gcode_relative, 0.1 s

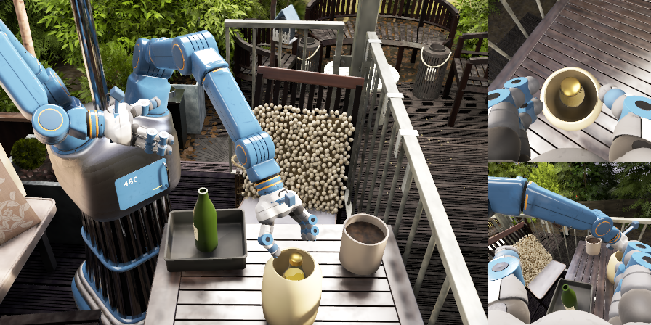R 460 -75 1196, 36 91 -18, 90 -39 -18, 115, tips 0 -72 116, 15 70 117, -15 70 117. L 760 55 976, 68 -10 -72, -16 -99 -1, 67, tips 0 46 116, 15 -44 118, -16 -45 117. Camera 1256 -507 1751, -61 52 -60, 65 76 0

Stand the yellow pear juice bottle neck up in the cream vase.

T2 G91 G1 X-12.3 Y2.2 Z14.3 A0.0 B0.0 C0.0 S67.1
